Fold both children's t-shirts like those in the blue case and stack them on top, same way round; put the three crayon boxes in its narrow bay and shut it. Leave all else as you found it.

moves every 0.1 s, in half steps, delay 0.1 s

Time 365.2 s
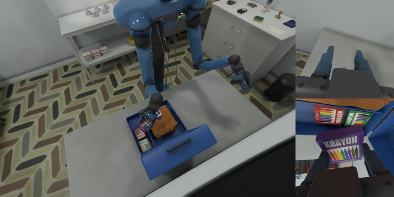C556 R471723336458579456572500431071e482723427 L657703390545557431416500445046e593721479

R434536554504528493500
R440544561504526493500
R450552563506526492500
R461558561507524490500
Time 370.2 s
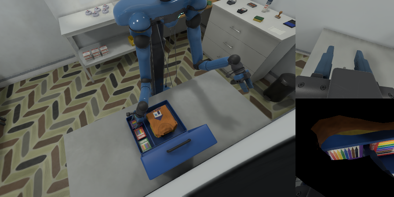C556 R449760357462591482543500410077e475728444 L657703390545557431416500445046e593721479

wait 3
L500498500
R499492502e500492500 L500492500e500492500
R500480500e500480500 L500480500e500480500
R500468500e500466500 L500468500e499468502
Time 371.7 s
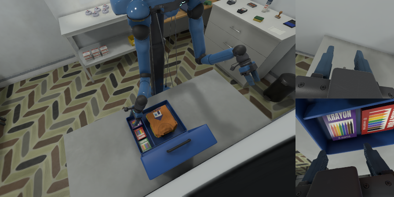C556 R449740357462591482543500410078e475710444 L657683390545557432416500445046e594702478

R499460502e500460500 L500460500e500460500
R499460502e500460500 L500458500e500460500
R500458500e499460497 L500458500e500460500
R500460500e499460497 L499460502e500460500
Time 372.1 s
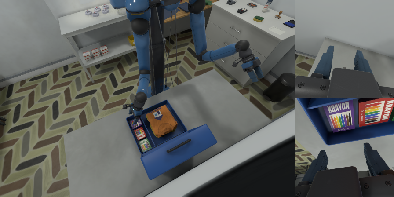C556 R449730357462591482543500410078e475699444 L657673390545557431416500445046e594691478

R500462500e500460500 L499462502e499460502
R500460500e500460500 L500460500e500460500
R500460500e501460498 L500460500e500460500
R500466500e500460500 L500466500e498462503
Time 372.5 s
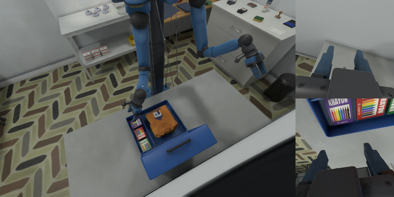C556 R449722357462591482543500410078e475692444 L657666390545557432416500445046e594685478

R500476500e501464503 L500476500e496468507
Re501480503 Le497482505
hold
hold
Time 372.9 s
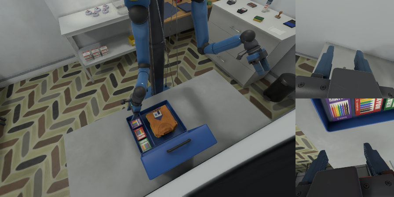C556 R449717357462591482543500410078e475685445 L657660390545557431416500445046e593678479

hold
hold
R510484490496500495497
R521468476491500492500
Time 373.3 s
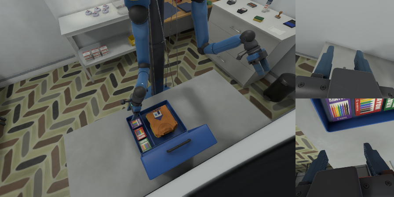C556 R450717356462591481543499410078e475685444 L657661390545557432416500445046e593678479

R535454459486498488500
R545444448483498486500
R553438444481498485497
R553438444481500485497
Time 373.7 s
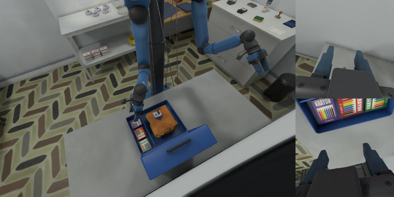C556 R457708349470591473543488411075e475684439 L657660390545557431416500445046e593678479

R551440446482500483497
R554440445481498482497
R554440445480498484497
R554440445481498485497
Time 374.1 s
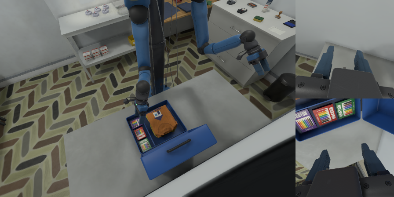C556 R469695336481590460541470414069e476682429 L657661390545557431416500445046e593678479

R556440446485498487497
R555440448489498488497
R555440451492496490497
R555438455496496492497
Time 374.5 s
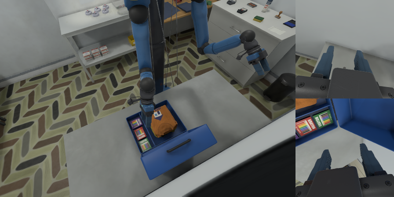C556 R482680323492586449538455419062e480676416 L657661390545557431416500445046e593678479

R554438457496498492497
R556438456496498492497
R560444454496496492497
R565452450497496491497
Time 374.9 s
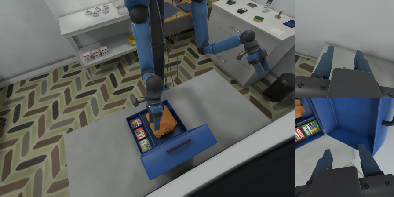C556 R493668314497584447537451421057e484669406 L657661390545557432416500445046e593678479

R566470446500496493497
R568484442502498497497
R570496443506498502497
R566504446509500504497
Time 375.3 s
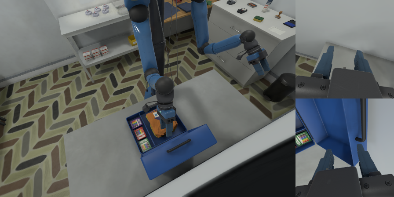C556 R508661303503585447537450422051e491659396 L657661390545557431416500445046e593678479

R554508457509500504497
R537508470505500503497
R517506485502500501497 L499498502
R503500495500500500497
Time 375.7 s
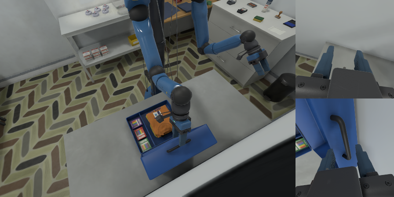C556 R521662293500588452538456419045e498648388 L657661390545557432416500445046e593678479

R499498502500500500497
R499500502500500500497
R499500502500500500497
R500500500500500500497
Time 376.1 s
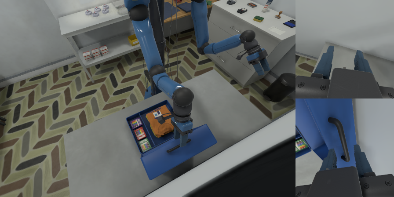C556 R521662292500588452538456419039e499648388 L657660390545557431416500445046e593678479

R500500500500500500497
R500500500500500500497
R499498502500500500497
R499498502500500500497
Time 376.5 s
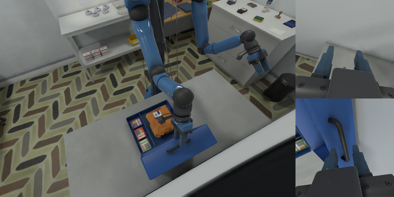C556 R521663292500588453538456419033e499648388 L657661390545557431416500445046e593678479

R500500500500500500495
R504502501499500504500
R507502500500504510497
R511504502500506517500
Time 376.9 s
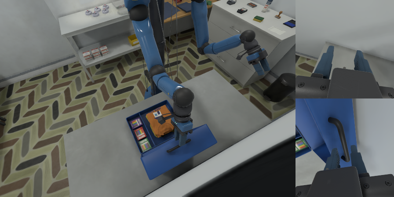C556 R521663292499588452539457419027e499647388 L657660390545557431416500445046e593678479

R514504505500508522500
R515506503500508522500
R513506502498508521500
R511504502499506516500
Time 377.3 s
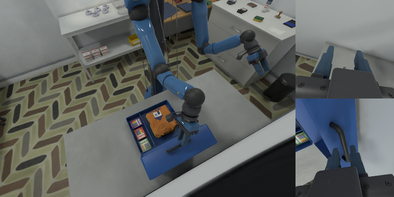C556 R524664293483587453540462416024e505645388 L657660390545557432416500445046e593678479

R508502503499504512500
hold
hold
hold
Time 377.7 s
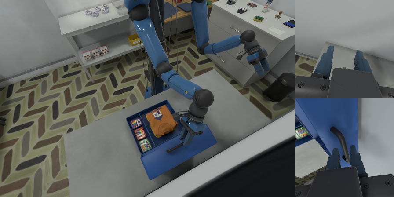C556 R526665293474584453541466415024e509643388 L657661390545557432416500445046e593678479

R498502499
R498506496
R496508495
R496508495
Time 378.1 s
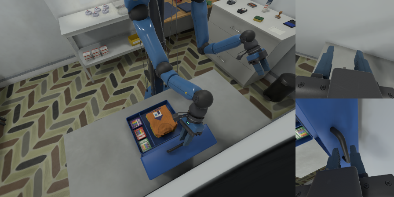C556 R526666293474584453541466415024e509643388 L657660390545557431416500445046e593678479

R496508495
R496508495
R496508495
R496508495
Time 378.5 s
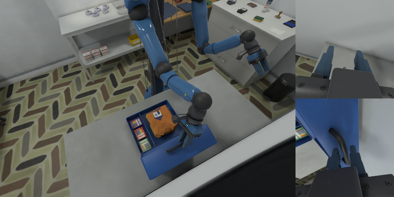C556 R525668291474584453541466415024e508643388 L657660390545557431416500445046e593678479

R496508495
R498508496502500501500
hold
hold
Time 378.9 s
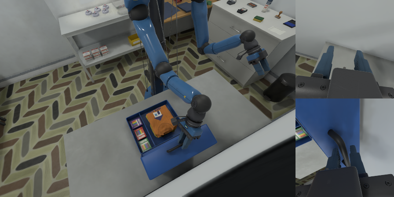C556 R524670290474585454541466415024e508642387 L657660390545557431416500445046e593678479

R500498500
hold
R500500500500500500495
hold
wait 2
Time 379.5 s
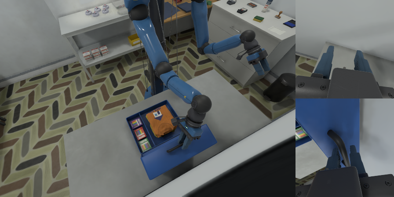C556 R524670290474585454541466415019e508642387 L657660390545557431416500445046e593678479

R499498502500500500495
hold
R500498500498500499496
hold
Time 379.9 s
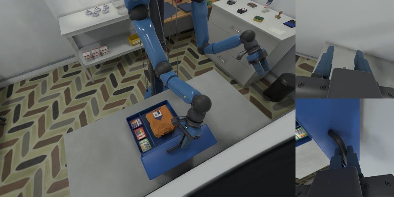C556 R524670290474585454541466415012e508642387 L657660390545557431416500445046e593678479

R501498498500500500497
hold
R501498498500500500497
R501498498500500500497
R501498498500500500497
R501498498498500499497
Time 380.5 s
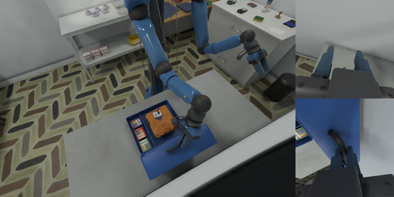C556 R524670290473585454540467415012e508642387 L657660390545557431416500445046e593678479

R501498498498500499497
R501498498500500500505
hold
hold
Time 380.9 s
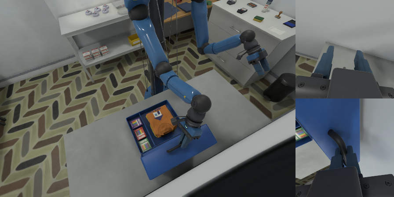C556 R524670290474585454540466415012e508642387 L657660390545557431416500445046e593678479

R496494509496498499500
R490488522492498497500
R482482541491498496500
R476480554489500495500
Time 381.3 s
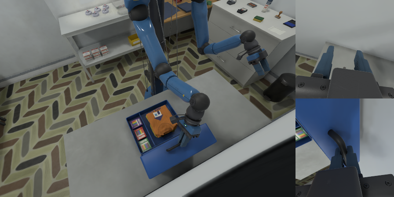C556 R523669292475584452540463416012e507646390 L657661390545557432416500445046e593678479

R473480561488500497500
R472484563488500497500
R472488559488500497500
R473490557489500498500
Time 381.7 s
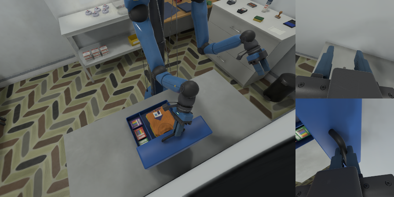C556 R518666304479580444538454420012e502660400 L657660390545557432416500445046e593678479

R473494557489500498500
R472496559488500497500
R471500560488500497500
R471502560488500497500
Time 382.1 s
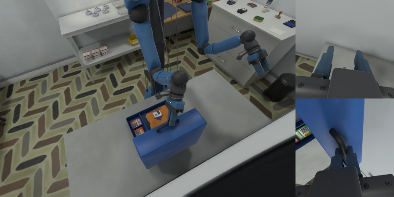C556 R512664317482575437536445425012e497670411 L657661390545557432416500445046e593678479

R471506560488500497500
R472508559489500495500
R473510557491500496500
R476512554492500497500
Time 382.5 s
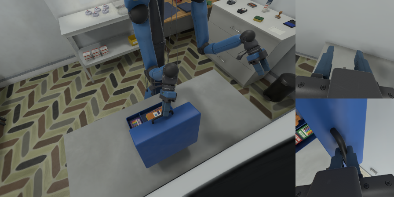C556 R505665330485569429533436430012e490679425 L657661390545557432416500445046e593678479

R480512544496500499500
R485510533
R492506516
hold
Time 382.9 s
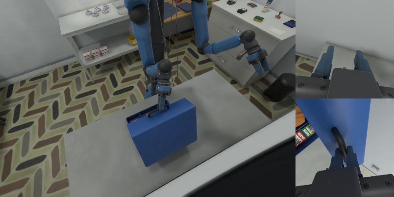C556 R501668339487567427532433433012e485683436 L657660390545557431416500445046e593678479

R500500500
hold
R499502502
R494506513
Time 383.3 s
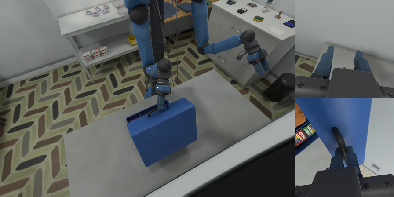C556 R501668340486567427532433433012e485683437 L657660390545557431416500445046e593678479

R489512527
R482518541
R478524550
R476528554
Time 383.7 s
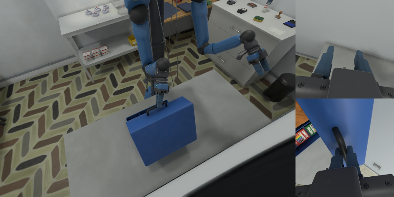C556 R498670345486567427532433433012e482685443 L657661390545557431416500445046e593678479

R476532554
R477534552502500501500
R478536550
R479538546502500501500
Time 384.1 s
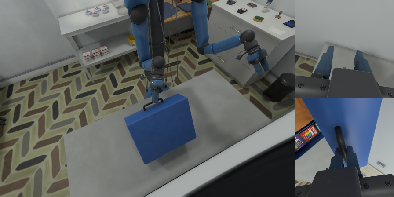C556 R492678358486567427532433433012e474686462 L657660390545557431416500445046e593678479

R479538546
R480542544502500501500
R480544544
R481546543
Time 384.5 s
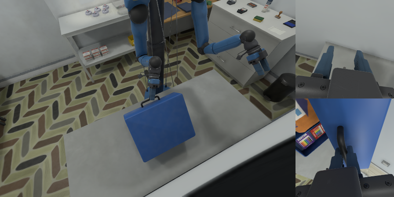C556 R488685367486567427532434433012e469685474 L657660390545557431416500445046e593678479

R480546540502500501500
R483546536
R483548536502500501500
R484552535
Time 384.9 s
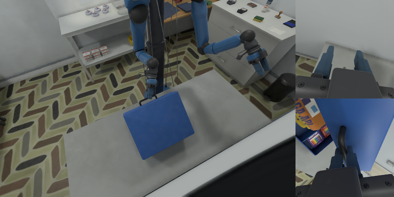C556 R483695376486567428533434432012e463680489 L657660390545557431416500445046e593678479

R485552533502500501500
R484554530504500501500
R485556529
R488556525
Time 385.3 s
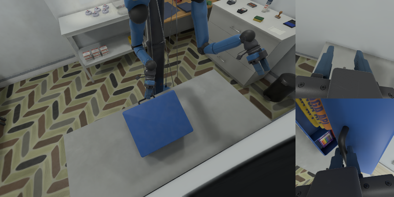C556 R480707383485568428533435432012e459675499 L657660390545557431416500445046e593678479

R489558524502500501500
R488558521
R489560519504500501500
R492560516
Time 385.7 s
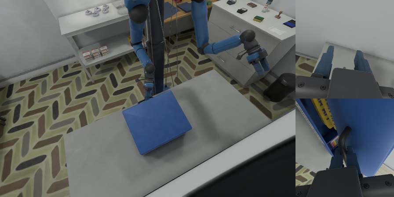C556 R477720388485569429534436431012e458672505 L657660390545557431416500445046e593678479

R493558514
R493548510
R496534507
R498516503
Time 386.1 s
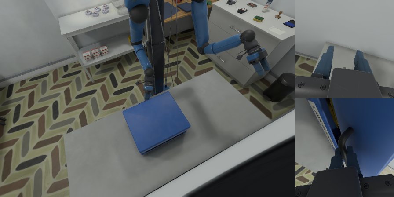C556 R476733392485569430534437430012e458671506 L657660390545557431416500445046e593678479

R499504502502502501500
hold
hold
hold
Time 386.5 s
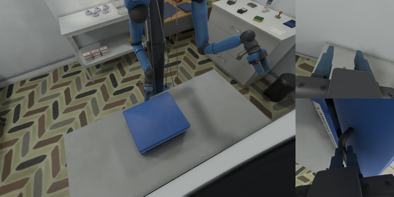C556 R476735392484570430534438430012e458671505 L657660390545557432416500445046e593678479

R499500502503500499500
R501504503
R501508503
R501510503501502498500
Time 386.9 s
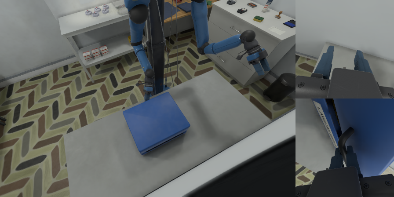C556 R475736392484570431535438429012e458672505 L657660390545557431416500445046e593678479

R499510504
R499510504
R499510504
R501510503
